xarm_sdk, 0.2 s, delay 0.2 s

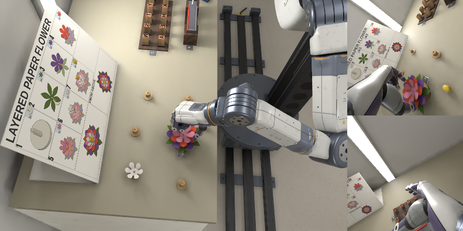R 457 0 260, 37 70 -61, 77 -59 -22, 96, tips 15 -12 123, 21 106 124, 4 106 125, -13 107 122, -28 104 102. L 410 466 72, 17 24 -96, -86 51 -2, 38, tips 16 -11 124, 15 -84 126, 6 -43 74, -10 -40 65, -21 -39 59. Camera 446 832 856, 0 -46 -89, -100 -7 4
right.set_servo_cartesian([457.5, -0.5, 260.3, -160.1, -49.5, 37.1])
right.set_gripper_position(850)
right.move_thumb(14.9, -12.0, 123.1)
right.move_index(21.1, 105.6, 124.2)
right.move_middle(3.9, 106.3, 125.3)
right.move_ring(-12.6, 106.7, 121.6)
right.move_little(-28.1, 104.4, 102.2)
left.set_servo_cartesian([410.3, 465.7, 72.4, -178.6, 16.7, -120.3])
left.set_gripper_position(336)
left.move_thumb(15.6, -10.5, 124.3)
left.move_index(15.1, -83.5, 125.7)
left.move_middle(6.3, -43.5, 73.5)
left.move_ring(-9.7, -40.0, 65.4)
left.move_little(-21.2, -38.8, 59.1)

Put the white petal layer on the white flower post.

right.set_servo_cartesian([457.5, -0.5, 260.3, -160.2, -49.5, 37.1])
left.set_servo_cartesian([426.7, 479.8, 91.2, -178.6, 16.7, -120.3])
left.set_gripper_position(339)
left.move_thumb(14.6, -10.7, 124.3)
left.move_index(15.1, -83.8, 125.7)
left.move_middle(6.3, -43.5, 73.8)
left.move_ring(-9.7, -40.0, 65.7)
left.move_little(-21.1, -38.8, 59.4)
